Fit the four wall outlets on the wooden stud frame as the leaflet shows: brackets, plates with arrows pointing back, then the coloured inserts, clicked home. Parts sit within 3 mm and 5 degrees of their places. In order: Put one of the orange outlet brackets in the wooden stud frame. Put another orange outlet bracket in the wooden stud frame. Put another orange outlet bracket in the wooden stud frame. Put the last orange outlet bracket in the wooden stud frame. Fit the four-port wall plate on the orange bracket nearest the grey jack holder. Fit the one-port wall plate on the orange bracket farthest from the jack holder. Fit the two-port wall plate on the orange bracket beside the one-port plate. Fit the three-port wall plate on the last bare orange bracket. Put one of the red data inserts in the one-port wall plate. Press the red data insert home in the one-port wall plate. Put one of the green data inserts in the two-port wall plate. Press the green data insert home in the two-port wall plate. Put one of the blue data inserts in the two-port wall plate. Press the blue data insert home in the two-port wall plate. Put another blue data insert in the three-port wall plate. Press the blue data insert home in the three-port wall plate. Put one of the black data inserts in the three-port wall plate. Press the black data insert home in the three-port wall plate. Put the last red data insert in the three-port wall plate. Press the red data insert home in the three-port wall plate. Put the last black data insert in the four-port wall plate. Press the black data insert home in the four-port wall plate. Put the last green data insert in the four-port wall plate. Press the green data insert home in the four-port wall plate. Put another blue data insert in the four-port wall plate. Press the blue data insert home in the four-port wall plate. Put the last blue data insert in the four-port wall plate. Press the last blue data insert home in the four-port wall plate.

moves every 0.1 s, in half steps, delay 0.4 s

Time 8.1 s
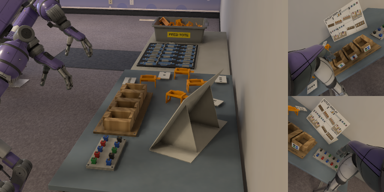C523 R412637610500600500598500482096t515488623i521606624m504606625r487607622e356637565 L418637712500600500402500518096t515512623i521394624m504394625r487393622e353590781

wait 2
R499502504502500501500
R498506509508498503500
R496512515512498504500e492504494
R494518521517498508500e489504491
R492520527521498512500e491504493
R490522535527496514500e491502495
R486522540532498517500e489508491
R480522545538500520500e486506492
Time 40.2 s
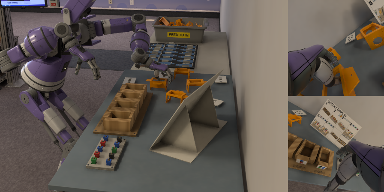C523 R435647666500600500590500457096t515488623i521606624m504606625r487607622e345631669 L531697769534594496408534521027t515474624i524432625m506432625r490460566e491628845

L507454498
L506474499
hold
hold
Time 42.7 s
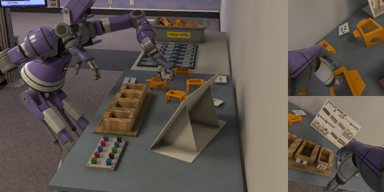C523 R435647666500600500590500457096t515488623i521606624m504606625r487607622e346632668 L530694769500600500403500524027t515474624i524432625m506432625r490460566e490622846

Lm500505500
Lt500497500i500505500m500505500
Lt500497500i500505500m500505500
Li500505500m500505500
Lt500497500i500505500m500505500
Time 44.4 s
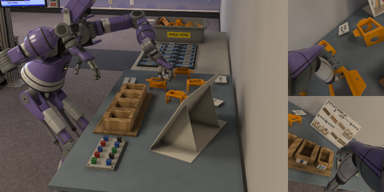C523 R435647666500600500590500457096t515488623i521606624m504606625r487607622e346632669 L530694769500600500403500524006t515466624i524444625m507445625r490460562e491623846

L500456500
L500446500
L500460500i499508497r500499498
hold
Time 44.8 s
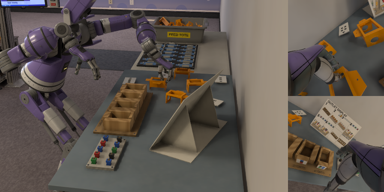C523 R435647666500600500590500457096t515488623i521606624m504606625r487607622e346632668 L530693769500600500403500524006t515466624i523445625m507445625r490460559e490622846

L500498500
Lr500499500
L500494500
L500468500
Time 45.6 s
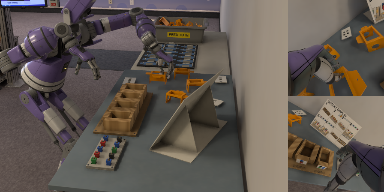C523 R435647666500600500590500457096t515488623i521606624m504606625r487607622e346632669 L530684769500600500403500524006t515466624i524445625m507445625r490457556e489619848

L453452456500498500500
L440474443
L437492441500498500500
L436500439502496501500
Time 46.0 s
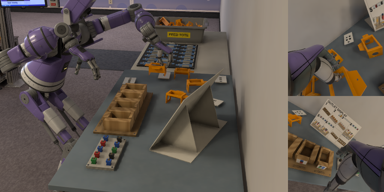C523 R435647666500600500590500457096t515488623i521606624m504606625r487607622e345632669 L529669768500600500403500523006t515466624i524445625m507445625r490457556e488612847

L433500437e499482433
L434500438e495480432
L434502438499498502500e493486431
L442514444499496502500e495496435
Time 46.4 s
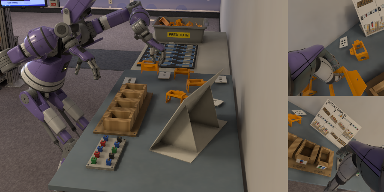C523 R435647666500600500590500457096t515488623i521606624m504606625r487607622e345631669 L517665756500600500402500522006t515466624i524445625m507445625r490457556e487607839

L452528455e496504441
L471544472
L487552487
L497536498
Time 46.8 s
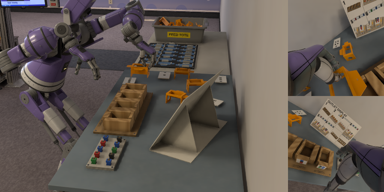C523 R435647666500600500590500457096t515488623i521606624m504606625r487607622e345632668 L503665744499600500402499520006t515466624i524445625m507445625r490457556e487603825

hold
hold
Lm499507497
L500502500
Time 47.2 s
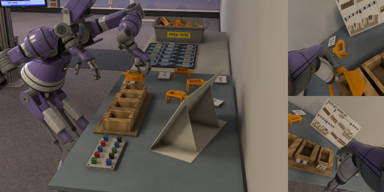C523 R435647666500600500590500457096t515488623i521606624m504606625r487607622e346632668 L498674739499600500402499519006t515466624i524445625m507445625r490457556e487606816

L500508500501498498500
L499516502
L499524502
L502528501
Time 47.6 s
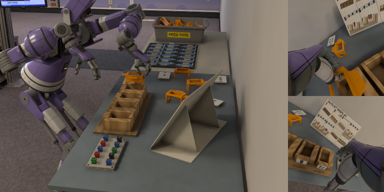C523 R435647666500600500590500457096t515488623i521606624m504606625r487607622e346632668 L498674739499600500402499519006t515466624i524445625m507445625r490457556e487607816

L500528500
L498524499
L497514500
hold
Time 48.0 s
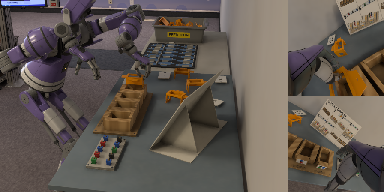C523 R435647666500600500590500457096t515488623i521606624m504606625r487607622e346632668 L498678739500600501402500518006t515466624i524445625m507445625r490457556e488608815

hold
hold
L500518500e499502492
L500534500
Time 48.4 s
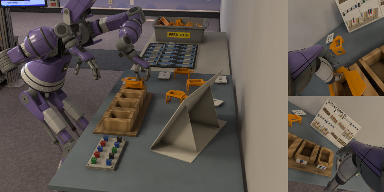C523 R435647666500600500590500457096t515488623i521606624m504606625r487607622e346632668 L498682739500600500402500518006t515466624i524445625m507445625r490457556e488611814

L498538499
L500526500t501487496i499506498m499505498
L500514500t500496499i500502499m500502499
Lt500501500i500499500m500499500
Lt500501500i500498500
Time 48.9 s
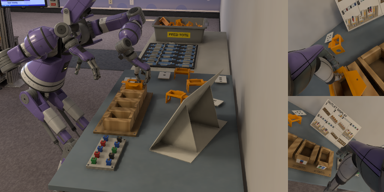C523 R435647666500600500590500457096t515488623i521606624m504606625r487607622e345631669 L498686739500600500402500518006t515466624i524445625m507445625r490457556e489612813

Lt500501499i500497500m500497500
Lt500501499i500496500m500497500
Lt500504499i501491500m500491500r500501501
Lt500508500i501486500m500486500r500501505
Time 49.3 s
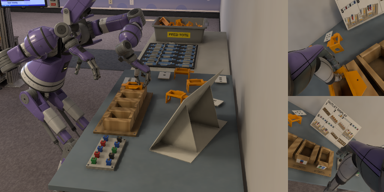C523 R435647666500600500590500457096t515488623i521606624m504606625r487607622e345631669 L498688739500600500402500518009t515468625i524445625m506445625r490457556e489614813

Lt500505501i500485501m500486501r500503506
Lt500501501i499488501m500489501r500502506
Li499497501m500497501r500501505
Li500503500m500503500
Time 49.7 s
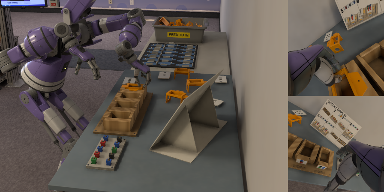C523 R435647666500600500590500457096t515488623i521606624m504606625r487607622e345631669 L497689739500600500402500518016t515471624i524441624m506440625r490458557e489614813

Li500505500m500505500
Lr500500501
Li500502500
L500498500
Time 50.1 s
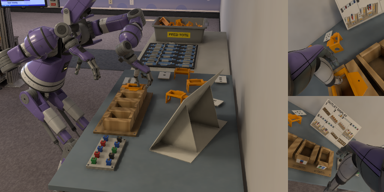C523 R435647666500600500590500457096t515488623i521606624m504606625r487607622e345631669 L498689739500600500402500518031t515474625i523428626m506428626r490460564e489614813

L500488500
L500474500
L500456500
L500444500
L500460500
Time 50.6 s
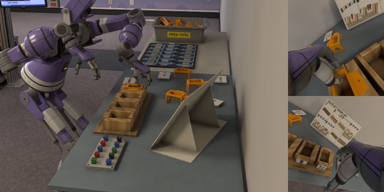C523 R435647666500600500590500457096t515488623i521606624m504606625r487607622e345631669 L498689739500600500402500518027t515474625i524433625m506432625r490460566e489614813

L500484500
hold
hold
B502502497
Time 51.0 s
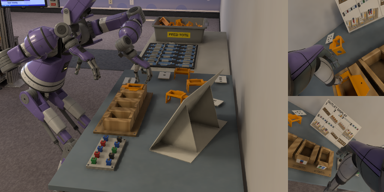C523 R435647666500600500590500457096t515488623i521606624m504606625r487607622e345631669 L497681739500600500402500518026t515474625i524433625m506432625r490460566e488610814

B506508486
B513516472
B520523458
B525528449
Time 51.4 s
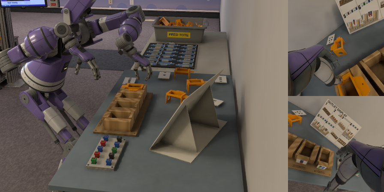C523 R435647666500600500590500457096t515488623i521606624m504606625r487607622e345631669 L497679739500600500402500518026t515474625i524433625m506432625r490460566e488610815

B528531443
B526530446
B523527451
B518521462
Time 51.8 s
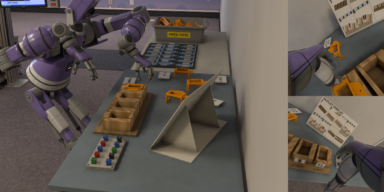C523 R431647665500600500586500449096t515488623i521606624m504606625r487607622e343631674 L500679732500600500404500527026t515474625i524433625m506432625r490460566e496610810

B512514475
hold
hold
hold
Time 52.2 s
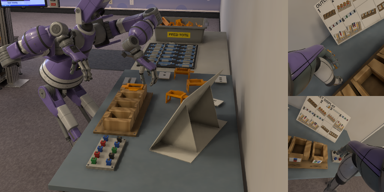C523 R427647664500600500578500437096t515488623i521606624m504606625r487607622e340631686 L505679720500600501409500540026t515474625i524433625m506432625r490460566e512610798

hold
hold
hold
hold
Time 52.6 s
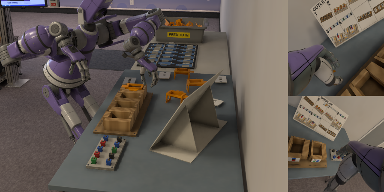C523 R426647664500600500576500435096t515488623i521606624m504606625r487607622e340631690 L505679718500600501410500543026t515474625i524433625m506432625r490460566e516610793

L514498534500528500500t500501500i500499500m500499500
L531496567500556500500
L541494591500572500500e545508657
L538492591500574500500e530514663
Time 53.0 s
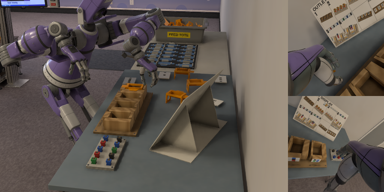C523 R426647664500600500576500435096t515488623i521606624m504606625r487607622e340631690 L505679718500600500410500543026t515474625i524433625m506432625r490460566e516610794

L535494586502572501500e515524656
L537494585502572501500e501532648
L539494586500572503500e488530635
L537494585499570502500e481536615
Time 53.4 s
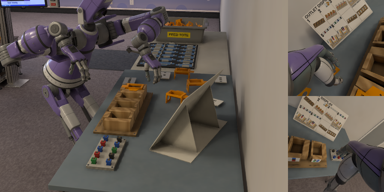C523 R426647664500600500576500435096t515488623i521606624m504606625r487607622e340631690 L511678731501600501432500573028t515475625i524432625m506431626r490460566e522611813

L538494581500568500500e482550595
L537494580502568501500
L539494584502570501500
L537494585502572501500
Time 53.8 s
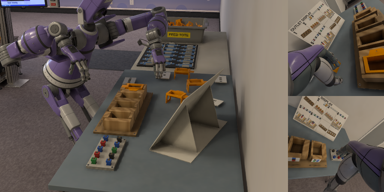C523 R426647664500600500576500435096t515488623i521606624m504606625r487607622e340631690 L518677749500600501476499597028t515475625i524432625m506431626r490460566e523616842

L537494585502574501500
L536494584500574503500
L538494588500574503500
L538494588503574502500
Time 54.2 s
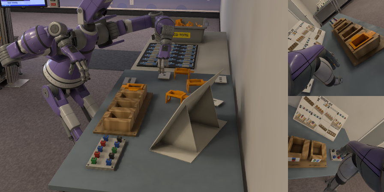C523 R426647664500600500576500435096t515488623i521606624m504606625r487607622e340632690 L526676765501600500524500597028t515475625i524432625m506431626r490460566e519625859

L538492588504574501500e508490481
L536492584504572501500
L536492584503572500500
L537494585504574501500e511492476
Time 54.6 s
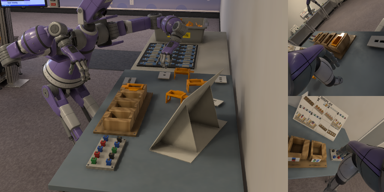C523 R426647664500600500576500435096t515488623i521606624m504606625r487607622e340632690 L534674783501600498568501573028t515475625i524432625m506431626r490460566e518629863

L533494574504564501500e508490481
L527494562504554501500e508492483
L524496554503548500500e501480488
L522506550503542500500e500470490
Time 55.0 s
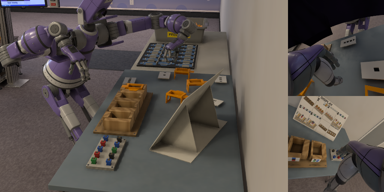C523 R426647664500600500576500435096t515488623i521606624m504606625r487607622e340632690 L541673800501600498595500531028t515475625i524432625m506431626r490460566e519628860

L520524546504538498500e501480493
L514528534503530500500e502492494
L508516516e502502497
Le501502498
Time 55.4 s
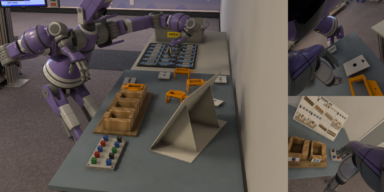C523 R426647664500600500576500435096t515488623i521606624m504606625r487607622e340631690 L547673813500600498600500494028t515475625i524432625m506431626r490460566e520625858

hold
hold
L500530503501502498500
L502562504
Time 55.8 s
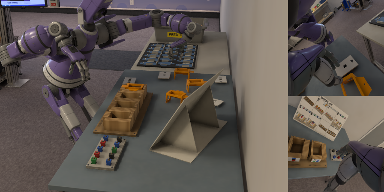C523 R426647664500600500576500435096t515488623i521606624m504606625r487607622e340631690 L549677819500600499597500477028t515475625i524432625m506431626r490460566e520623857

L502576507
L502566504
L500550503e502506494
L500534500e502500494
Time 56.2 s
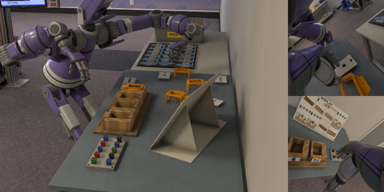C523 R426647664500600500576500435096t515488623i521606624m504606625r487607622e340631690 L549680819500600500597500477028t515475625i524432625m506431626r490460566e520624857

L500516500e502502497
L500506500
hold
Lt500496500i500503500m500503500
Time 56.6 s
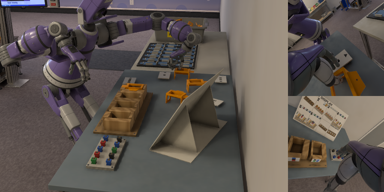C523 R426647664500600500576500435096t515488623i521606624m504606625r487607622e340632690 L550693820500600500597500476028t515475625i524432625m506431626r490460566e521628856

Lt500494500i500505500m500505500
Lt500494500i500505500m500505500
Lt500495500i500505500m500506500
Lt500495500i500505500m500506500
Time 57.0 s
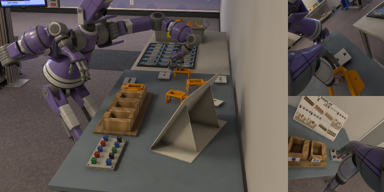C523 R426647664500600500576500435096t515488623i521606624m504606625r487607622e340632690 L550694820500600500597500476028t515475625i524432625m506431626r490460566e521628856

Lt500495500i500505500m500506500
Lt500495500i500505500m500506500
Li500505500m500501500
Lt500497499i500501500m500502499
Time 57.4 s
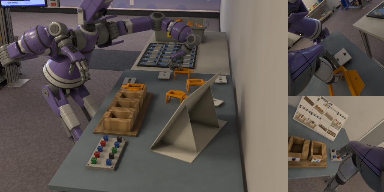C523 R426647664500600500576500435096t515488623i521606624m504606625r487607622e340632690 L550694820500600500597500476015t515468625i524438625m506438626r490460566e521628856

L500502500t501490496i499503498m500505497r500500499
Lt501484494i498506497m499508496r500500497
Lt502481493i498509497m499509496
L500498500r500500497
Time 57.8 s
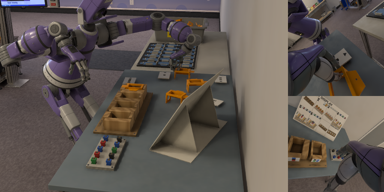C523 R426647664500600500576500435096t515488623i521606624m504606625r487607622e340632690 L550694820500600500597500476008t515465625i524442626m506442626r490460566e521628856

L500488500t502483494r500500497
L500474500
L500456500r500500497
L500446500
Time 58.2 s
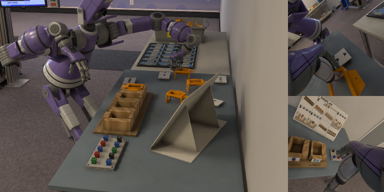C523 R426647664500600500576500435096t515488623i521606624m504606625r487607622e340632690 L550694820500600500597500477006t515464624i523442625m506443625r490460563e521628856

L498460499r500499497
L498482499
L500498500
Lr500499499
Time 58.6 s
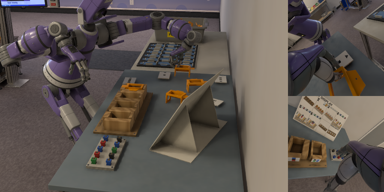C523 R426647664500600500576500435096t515488623i521606624m504606625r487607622e340632690 L550688820501600500597499477006t515464624i523443626m506443625r490460560e521627857

L500494500
L500466500
L500436497t501482494r499499499e497470498
L496418489500492500500e491448495
